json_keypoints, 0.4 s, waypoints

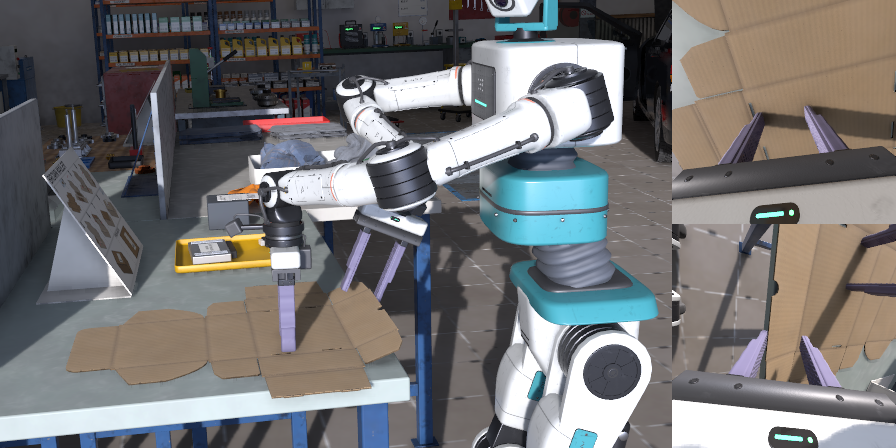R 365 -56 842, 41 4 -91, 91 10 41, 56. L 506 107 815, 1 0 -100, 5 -100 0, 70. Base. Camera 472 1609 1355, -4 -97 -22, -100 5 -4
{"right": {"points": [315.5, -61.6, 951.8, 330.4, -60.2, 826.9, 398.9, -52.6, 858.1]}, "left": {"points": [504.8, 106.7, 935.0, 508.5, 61.8, 815.1, 504.3, 151.3, 814.9]}, "base": [0.0, 0.0, 0.000]}

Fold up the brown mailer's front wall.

{"right": {"points": [341.9, -57.5, 986.2, 365.6, -54.7, 864.9, 419.1, -48.8, 890.0]}, "left": {"points": [501.8, 108.7, 925.0, 503.9, 64.1, 804.9, 500.1, 153.9, 805.1]}}
